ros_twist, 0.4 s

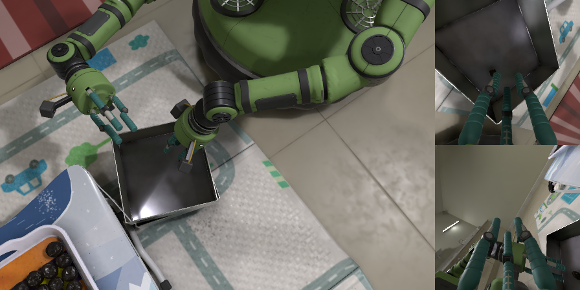R 519 -321 339, 63 75 21, 71 -45 -55, 29. L 488 -239 158, 22 -42 -88, 34 -81 47, 30. Camera 720 -103 1009, -29 -5 -96, -18 98 1

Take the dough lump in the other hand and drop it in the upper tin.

right_twist: {linear: {x: 0.000, y: 0.000, z: 0.000}, angular: {x: 0.00, y: 0.00, z: 0.00}}
right_gripper: {position: 0.029}
left_twist: {linear: {x: -0.018, y: 0.038, z: 0.166}, angular: {x: 0.00, y: 0.00, z: 0.00}}
left_gripper: {position: 0.030}
